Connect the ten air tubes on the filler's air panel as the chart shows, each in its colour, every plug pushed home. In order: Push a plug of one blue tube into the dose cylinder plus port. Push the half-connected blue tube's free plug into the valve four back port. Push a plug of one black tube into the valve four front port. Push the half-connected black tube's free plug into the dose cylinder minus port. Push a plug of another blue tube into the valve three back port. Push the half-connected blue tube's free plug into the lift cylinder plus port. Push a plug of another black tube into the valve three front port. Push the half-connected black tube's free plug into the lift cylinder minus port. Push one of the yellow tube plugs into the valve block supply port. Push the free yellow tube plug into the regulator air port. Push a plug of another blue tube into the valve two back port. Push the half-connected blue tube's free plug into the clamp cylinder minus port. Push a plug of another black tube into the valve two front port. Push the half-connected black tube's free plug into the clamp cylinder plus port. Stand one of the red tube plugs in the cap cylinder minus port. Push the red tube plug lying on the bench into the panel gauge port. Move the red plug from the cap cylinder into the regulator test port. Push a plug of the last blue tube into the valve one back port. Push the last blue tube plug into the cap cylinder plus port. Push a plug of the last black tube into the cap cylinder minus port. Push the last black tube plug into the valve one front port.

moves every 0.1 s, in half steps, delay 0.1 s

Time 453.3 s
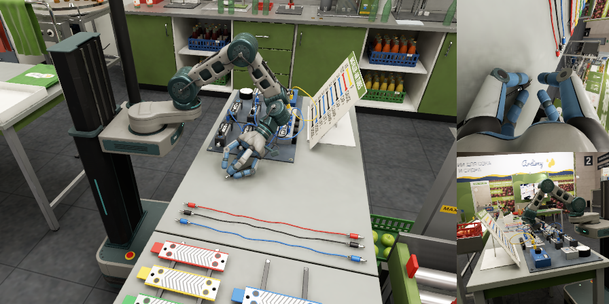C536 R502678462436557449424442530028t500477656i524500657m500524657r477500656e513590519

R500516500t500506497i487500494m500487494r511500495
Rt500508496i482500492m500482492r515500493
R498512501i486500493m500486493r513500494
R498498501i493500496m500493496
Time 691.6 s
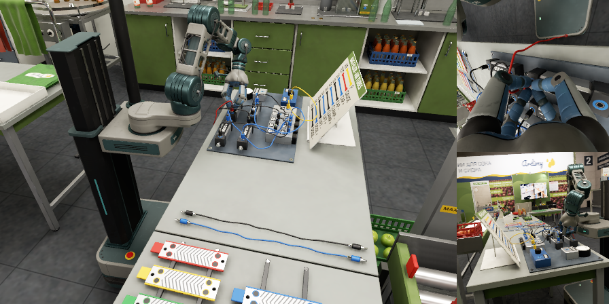C536 R504666560486581444583541539008t500483655i510500652m500510652r484500655e477574554

hold
hold
hold
hold
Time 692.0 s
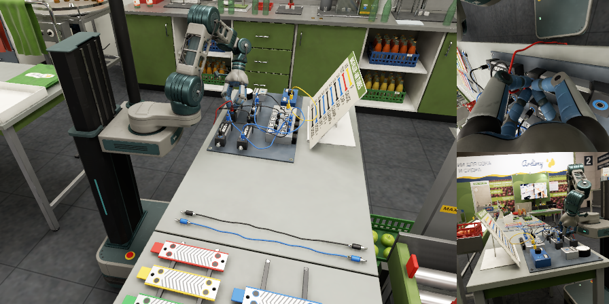C536 R504666560486581444583541539008t500483655i510500652m500510652r484500655e477574554

hold
hold
hold
hold
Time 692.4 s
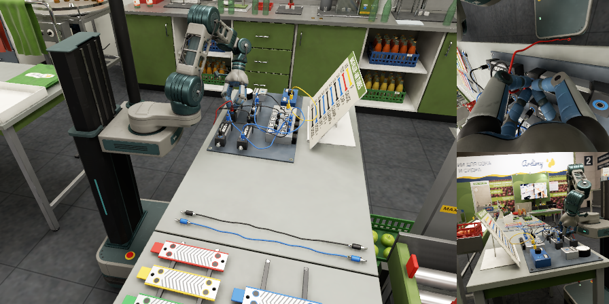C536 R504666560486581444583541539008t500483655i510500652m500510652r484500655e477574554

hold
hold
hold
hold
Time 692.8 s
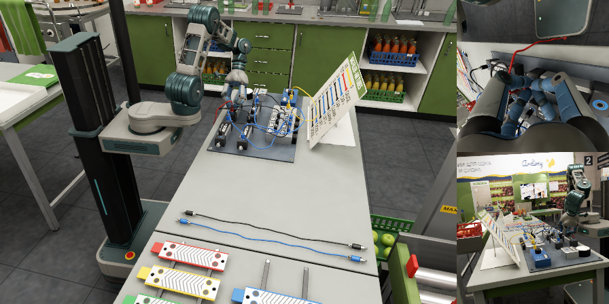C536 R504666560486581444583541539008t500483655i510500652m500510652r484500655e477574554

hold
hold
hold
hold
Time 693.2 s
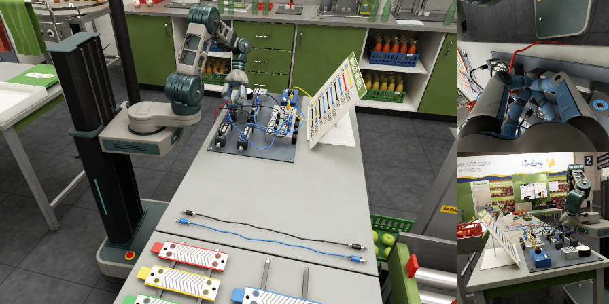C536 R504666560486581444583541539008t500483655i510500652m500510652r484500655e477574554

hold
hold
hold
hold
